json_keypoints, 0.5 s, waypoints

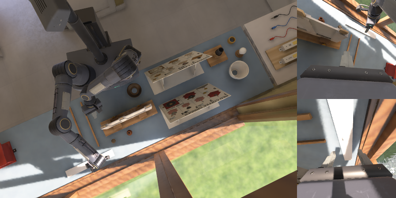R 653 -244 78, 10 -52 -85, 98 20 0, 72. L 358 -104 246, 51 -16 -85, 34 -86 37, 0. Base. Camera 503 214 1520, -13 3 -99, 23 97 0
{"right": {"points": [640.7, -182.2, 180.4, 607.9, -253.1, 78.4, 697.9, -234.9, 78.2]}, "left": {"points": [297.4, -84.5, 347.4, 361.6, -112.5, 249.5, 354.8, -95.2, 242.1]}, "base": [0.0, 0.0, 0.000]}

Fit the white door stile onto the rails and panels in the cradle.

{"right": {"points": [640.9, -190.1, 120.6, 608.5, -261.0, 18.4, 698.4, -242.7, 18.5]}, "left": {"points": [297.1, -84.5, 347.4, 361.5, -112.4, 249.5, 354.7, -95.1, 242.1]}, "base": [-0.1, -0.1, 0.000]}
